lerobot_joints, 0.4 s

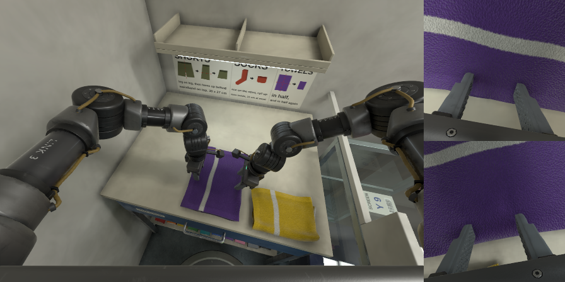R joints 83 26 -123 110 -37 -18 -91, 445 -110 177, 9 33 -94, 97 -26 0, 54. L joints 79 5 -109 84 -69 -9 64, 487 53 173, 0 0 -100, -96 26 0, 54. Torso joints 804. Base. Head 0 52. Camera 126 0 833, 62 0 -78, 0 -100 0
{"right_j1.pos": 83.2, "right_j2.pos": 26.0, "right_j3.pos": -123.0, "right_j4.pos": 109.7, "right_j5.pos": -36.6, "right_j6.pos": -18.3, "right_j7.pos": -91.0, "right_grip.pos": 49, "left_j1.pos": 78.7, "left_j2.pos": 5.1, "left_j3.pos": -108.9, "left_j4.pos": 83.7, "left_j5.pos": -69.2, "left_j6.pos": -8.9, "left_j7.pos": 63.6, "left_grip.pos": 49, "t1.pos": 804.4, "forward.pos": 0.0, "left.pos": 0.0, "turn_left.pos": 0.0, "pan.pos": 0.0, "tilt.pos": 51.6}

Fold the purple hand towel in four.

{"right_j1.pos": 82.0, "right_j2.pos": 25.5, "right_j3.pos": -123.1, "right_j4.pos": 108.2, "right_j5.pos": -35.9, "right_j6.pos": -18.4, "right_j7.pos": -92.1, "right_grip.pos": 49, "left_j1.pos": 77.5, "left_j2.pos": 4.7, "left_j3.pos": -109.4, "left_j4.pos": 82.1, "left_j5.pos": -68.2, "left_j6.pos": -9.4, "left_j7.pos": 62.5, "left_grip.pos": 49, "t1.pos": 804.4, "forward.pos": 0.0, "left.pos": 0.0, "turn_left.pos": 0.0, "pan.pos": 0.0, "tilt.pos": 51.6}
